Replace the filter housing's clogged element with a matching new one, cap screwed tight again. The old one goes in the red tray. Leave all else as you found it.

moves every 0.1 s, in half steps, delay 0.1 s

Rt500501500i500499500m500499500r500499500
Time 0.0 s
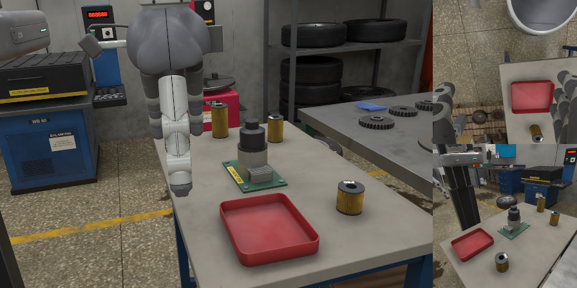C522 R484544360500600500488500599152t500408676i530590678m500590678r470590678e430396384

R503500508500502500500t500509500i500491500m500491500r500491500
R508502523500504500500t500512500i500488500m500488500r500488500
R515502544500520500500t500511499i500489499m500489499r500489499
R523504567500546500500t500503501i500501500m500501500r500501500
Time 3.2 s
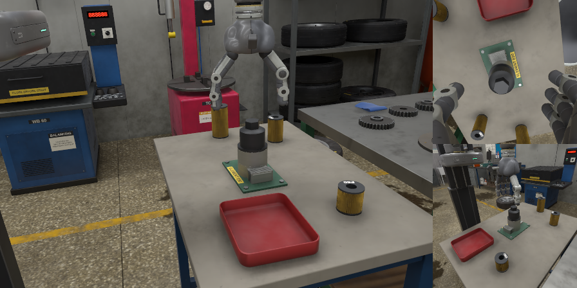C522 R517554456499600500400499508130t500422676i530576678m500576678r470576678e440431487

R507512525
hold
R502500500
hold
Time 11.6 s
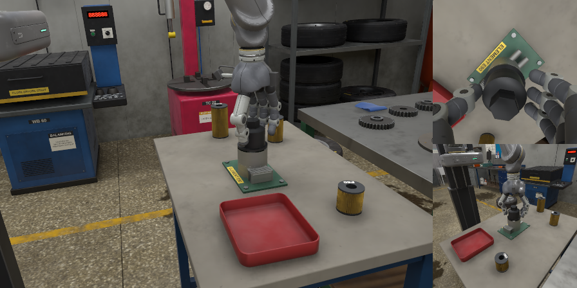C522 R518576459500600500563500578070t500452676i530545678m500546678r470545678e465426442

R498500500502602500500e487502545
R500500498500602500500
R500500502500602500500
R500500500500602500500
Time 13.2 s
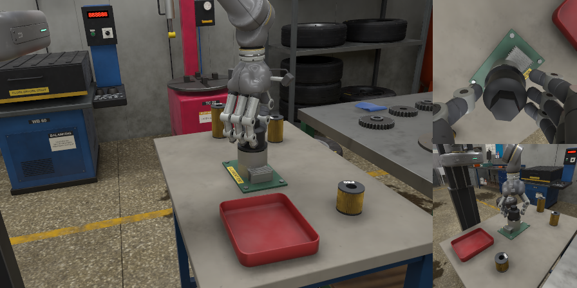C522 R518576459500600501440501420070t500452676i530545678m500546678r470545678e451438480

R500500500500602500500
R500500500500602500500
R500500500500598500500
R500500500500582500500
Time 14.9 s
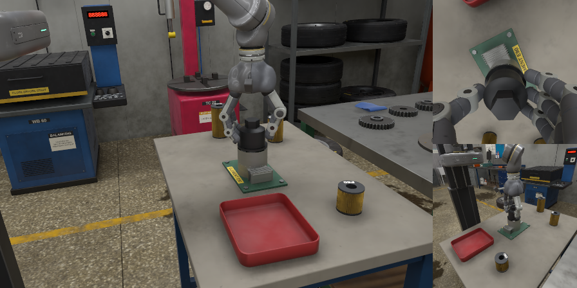C522 R518576459500600500402500517061t500458676i530538678m500542678r470538678e445449491

R498500498500416500500t500531490i500485496m500481496r500485496
R498498498500402500500t500527492i500490498m500482497r500489498
R496498498500396500500t500525493i500492499m500479496r500493499
R496498498500396500500t500520495i500495500m500484498r500497500
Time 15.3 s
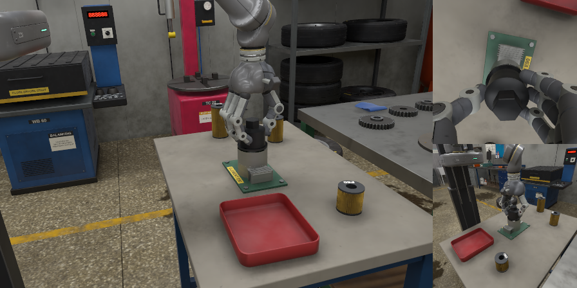C522 R519576459500600500412500452057t500462675i530530676m500542678r470529676e448443485

R496498496500396500500t500517496i500497500m500486498r500499500
R498498496500396498500t500513497i500499500m500487498r500501500
R498498496500396498500t500511498m500488499r500501501
R501498494500396500500t500509499i500500501m500489499r500502501
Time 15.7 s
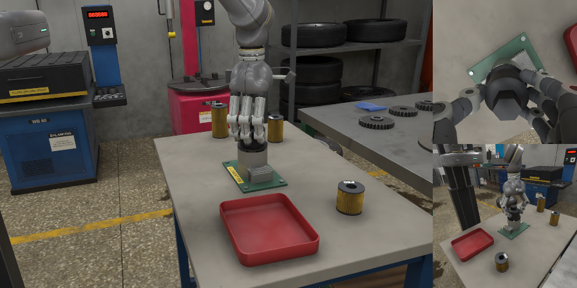C522 R518576460500600500474500403058t500461675i530531677m500542678r470530676e452435477

R501498494500398500500e519478458
R502498496500398500500t500509498i500501500
R502500496500396500500t500508499m500491499r500501500
R502500496502396500500t500507499i500502500r500502500
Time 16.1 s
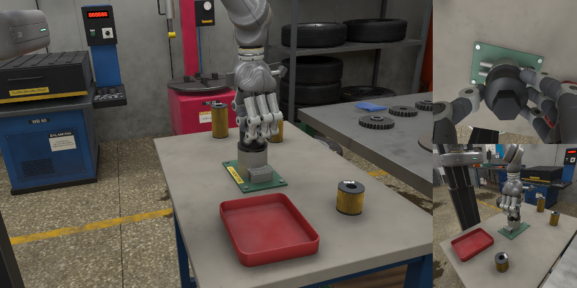C522 R518576459500600500551500414058t500460676i530531677m500542679r470531677e456430468

R504498496502396500500
R504500498500396500500i500501500m500490498r500501500
R504500498500396500500t500510498i500499500r500499500
R502498500500396500500t500511498
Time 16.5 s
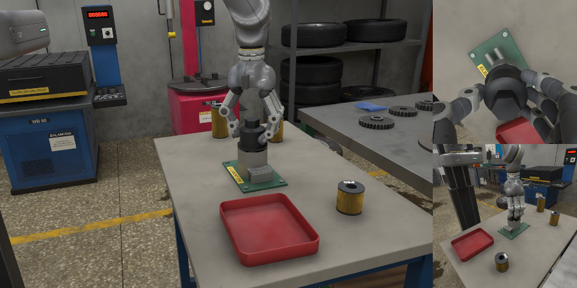C522 R518576459500600500597500478058t500459676i530532677m500541679r470533677e460427457

R502500500500396498500t500512498m500490499r500498500
R504500500500396498500
R504498500500398500500t500511498
R504500502500398500500t500509498m500491498r500501500
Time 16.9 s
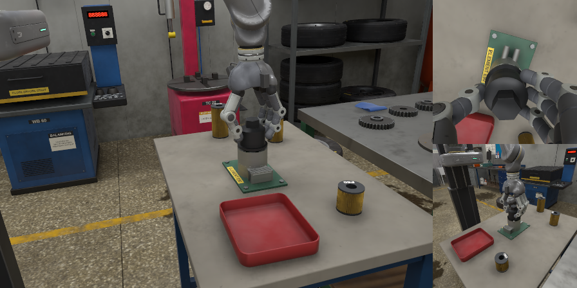C522 R518576459500600500584500554058t500460676i530531677m500541679r470531677e463425448

R502500502500396500500t500508498i500501500
R502498502500396500500m500492499r500502500
R502500502500396500500t500507499m500491499
R500500502500396500500t500509498e510506463
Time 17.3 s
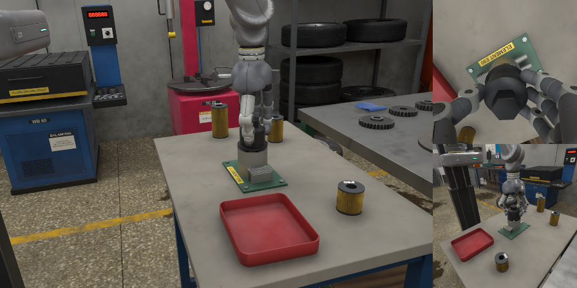C522 R518576459500600500520500598058t500459676i530532677m500541679r470532677e465425439

R500498502500396500500t500511498i500499500m500489498r500499500
R500498502500396500500t500512498r500498500
R500500502500398500500i500498500
R498498502500398500500
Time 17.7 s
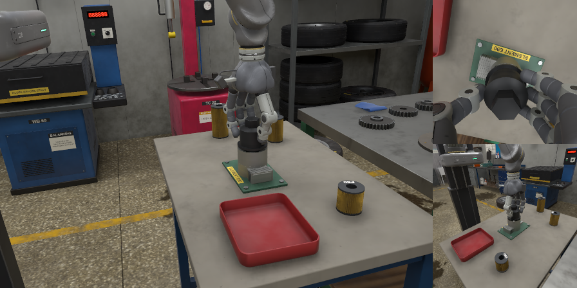C522 R518576459501600500443500582058t500460676i530532677m500541679r470532677e467426430

R498498502500396500500t500510498i500499500m500490498
R498498502500396500500t500508499i500501500m500491499r500501500e505508468
R498496500500396500500
R498496500500400500500t500507499i500502500m500492499r500502500
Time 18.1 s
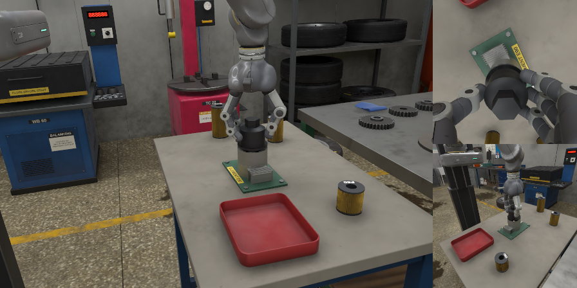C522 R518576459500600501403500526058t500460676i530531677m500542679r470531677e469429422

R498496500500418500500m500491498
R498496498500440500500
R498494498500468500500
R498496498500490500500t500509498i500499500m500490498r500499500
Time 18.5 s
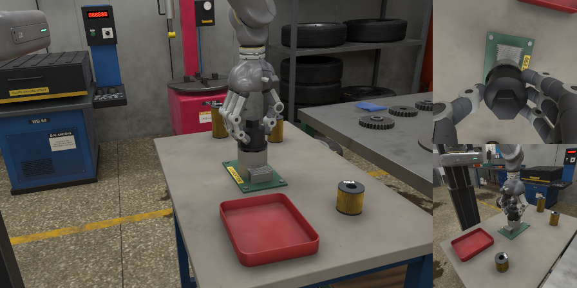C522 R518575459500600501407500463058t500460676i530533677m500541679r470533677e470431416

Rt500510498
hold
Rt500508499m500492499
R498496498500504500500t500503500m500497500
R498498498t500499500i500501500m500501500r500501500
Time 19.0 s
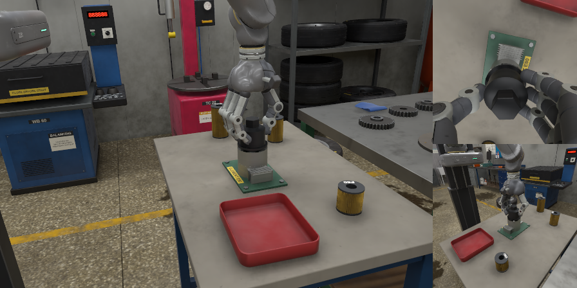C522 R518575459500600501409500459058t500459676i530532677m500541679r470532677e470431415

R498500498498504500500t500498500i500503500m500502500r500503500
R500502498498506500500t500497500i500505500m500504500r500505500
R500502498500514500500t500496500i500506500m500505500r500506500
R500502498500528500500t500494499i500510500r500510500
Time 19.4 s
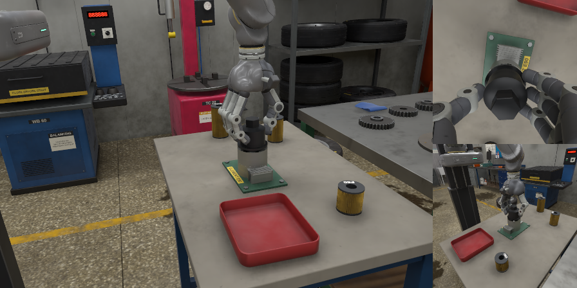C522 R518576459500600500407500463064t500457677i530535678m500544679r470535677e470431416

R500500500500548500500t500496499m500501499
R500500502500568500500m500499499
R498500500500586500500i500503501r500503501
R500500500500598500500
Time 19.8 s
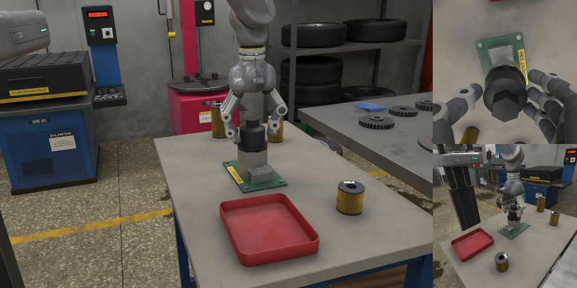C522 R518576459500600500400500505070t500452676i530544678m500546678r470544677e470430419

R500498500500602500500
R500498500500602500500
R498500500500602500500
R500500500500602500500
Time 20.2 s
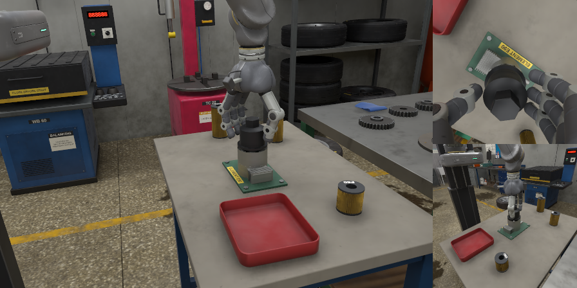C522 R518576459500600500433500575070t500452676i530545678m500545678r470545678e468427426

R500500500500604500500
R500500500500604500500e489492543
R500500500500602500500
R500498500500602500500
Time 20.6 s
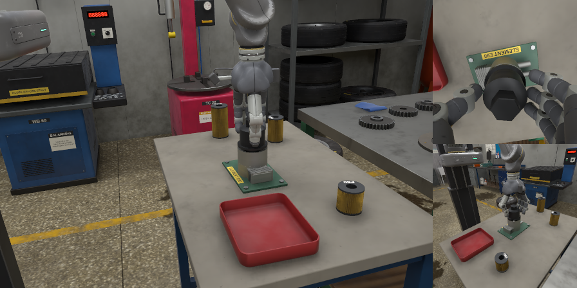C522 R518576459500600500508500600070t500452676i530545678m500545678r470545678e466426435

R500500500500602500500
R500500500500602500500
R500500500500602500500
R500500500500602500500
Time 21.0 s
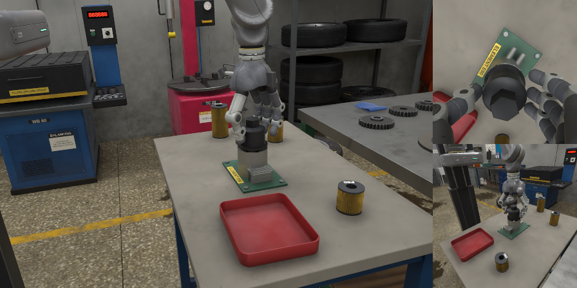C522 R518576459500600500577500564070t500452676i530545678m500545678r470545678e464425444

R498500500502602500500
R498500500502602500500
R498500500500602500500e484510551
R500500500500602500500
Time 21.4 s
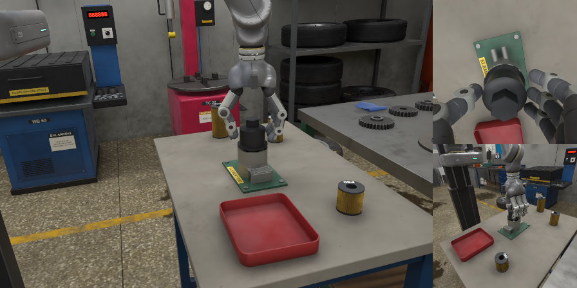C522 R518576459500600501599500489070t500452676i530545678m500545678r470545678e461426452

R500500502500602500500
R500500500500602502500
R500500500500602500500
R500500500500602500500
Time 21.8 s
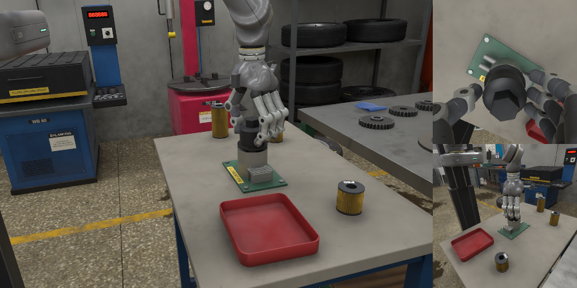C522 R518576459500600501561501421070t500452676i530545678m500545678r470545678e458429463

R500498500500602500500
R500500498500602500500
R500500500500602500500
R500500500500602500500
